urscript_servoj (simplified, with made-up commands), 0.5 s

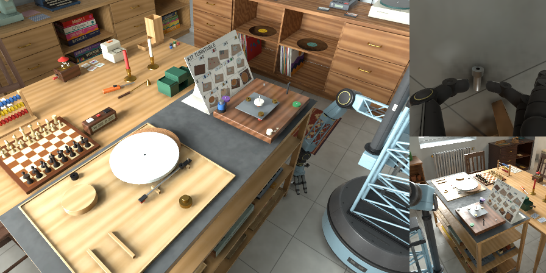R joints -68 94 25 85 -83 18 -93, 42 597 28, -11 1 -99, -47 -88 5, 32, tips 0 -28 158, 30 124 157, 0 26 160, -30 123 159. Torso joints 160. Base. Camera -1369 103 1709, 53 52 -67, 70 -72 -1
servoj([-1.1855, 1.6343, 0.4324, 1.4852, -1.4433, 0.3205, -1.6182])
rq_move(202)
set_thumb([0.000, -0.028, 0.158])
set_index([0.030, 0.124, 0.157])
set_middle([0.000, 0.026, 0.160])
set_ring([-0.030, 0.123, 0.159])
set_torso([0.160])
set_base([0.000, 0.000, 0.0000])

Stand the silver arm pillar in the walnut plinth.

servoj([-1.1915, 1.6674, 0.4283, 1.4486, -1.4423, 0.3145, -1.6286])
set_thumb([0.000, -0.028, 0.157])
set_index([0.030, 0.125, 0.157])
set_middle([0.000, 0.027, 0.160])
set_ring([-0.030, 0.126, 0.156])
set_base([0.000, 0.000, 0.0003])
